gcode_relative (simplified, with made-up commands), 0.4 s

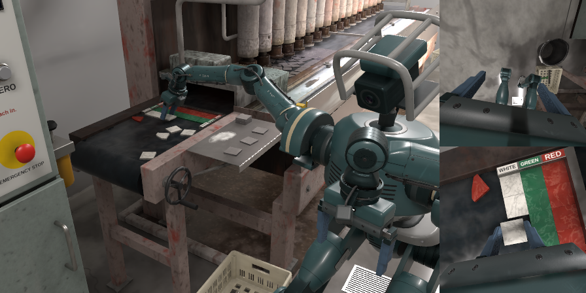R 73 -883 825, 10 -42 -90, -97 -22 -1, 46. L 395 132 930, 0 0 -100, 0 -100 0, 110. Base. Camera 955 395 1433, -61 -66 -44, -73 68 -2

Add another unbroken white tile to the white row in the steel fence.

T1 G91 G1 X1.0 Y-8.1 Z-7.7 A0.0 B0.0 C0.0 S61.5
